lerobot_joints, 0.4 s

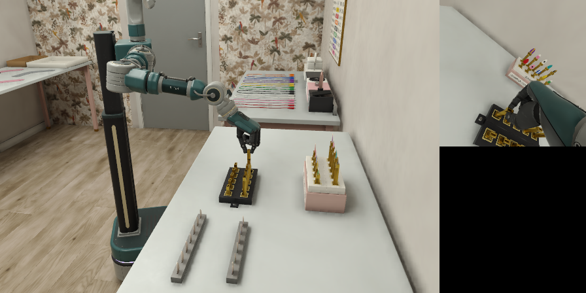R joints 77 102 -86 84 88 -44 7, 410 -658 102, 2 -2 -100, 92 -40 3, 0, tips 15 36 125, 16 56 126, 6 44 71, -10 41 63, -22 39 57. Torso joints 668. Base. Camera 136 -1736 579, 15 91 -39, 99 -17 -2
{"j1.pos": 77.2, "j2.pos": 102.2, "j3.pos": -85.9, "j4.pos": 83.9, "j5.pos": 88.1, "j6.pos": -43.6, "j7.pos": 7.3, "grip.pos": 0, "thumb_x.pos": 14.8, "thumb_y.pos": 35.7, "thumb_z.pos": 124.8, "index_x.pos": 15.9, "index_y.pos": 56.3, "index_z.pos": 125.8, "middle_x.pos": 6.2, "middle_y.pos": 43.6, "middle_z.pos": 71.3, "ring_x.pos": -10.1, "ring_y.pos": 40.9, "ring_z.pos": 63.2, "little_x.pos": -21.7, "little_y.pos": 39.4, "little_z.pos": 57.1, "t1.pos": 667.7, "forward.pos": 0.0, "left.pos": 0.0, "turn_left.pos": 0.0}

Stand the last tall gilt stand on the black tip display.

{"j1.pos": 76.8, "j2.pos": 100.1, "j3.pos": -85.3, "j4.pos": 82.1, "j5.pos": 86.9, "j6.pos": -45.6, "j7.pos": 8.6, "grip.pos": 0, "thumb_x.pos": 15.9, "thumb_y.pos": 38.9, "thumb_z.pos": 124.1, "index_x.pos": 17.0, "index_y.pos": 52.0, "index_z.pos": 124.8, "middle_x.pos": 6.1, "middle_y.pos": 43.6, "middle_z.pos": 71.1, "ring_x.pos": -10.2, "ring_y.pos": 40.8, "ring_z.pos": 64.0, "little_x.pos": -21.4, "little_y.pos": 39.4, "little_z.pos": 56.9, "t1.pos": 667.7, "forward.pos": 0.0, "left.pos": 0.1, "turn_left.pos": 0.0}
